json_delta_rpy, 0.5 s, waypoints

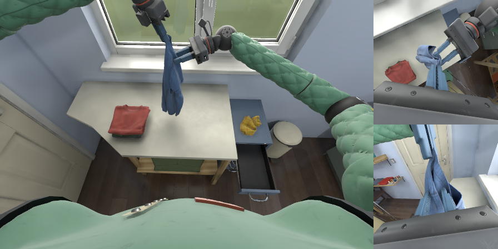R 706 43 1226, -22 94 -26, 97 23 0, 28. L 705 79 1309, 10 -32 -94, -68 -72 17, 2. Base. Head 0 57. Camera 136 0 1633, 53 0 -85, 0 -100 0

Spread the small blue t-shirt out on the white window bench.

{"right": {"position": {"x": 0.0, "y": 0.1, "z": 0.0}}, "left": {"position": {"x": -0.2, "y": -0.1, "z": 0.3}, "rotation": {"roll": 0.1, "pitch": 0.0, "yaw": 0.0}, "grip": 0.01}, "head": {"pan": 0.1, "tilt": 0.0}}
